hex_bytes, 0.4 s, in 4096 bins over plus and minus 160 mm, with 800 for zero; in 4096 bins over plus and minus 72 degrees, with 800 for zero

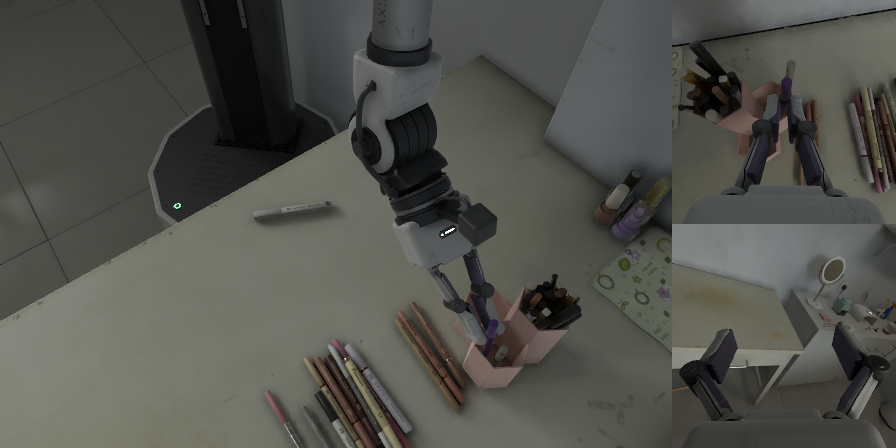R -656 266 437, 27 7 -96, -86 -43 -27, 96. L 138 508 212, 42 61 -67, -88 11 -46, 8. Camera 607, -2 83 56, 100 3 0

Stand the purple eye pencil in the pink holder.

8008008008008008000007E080B818800800800D0D
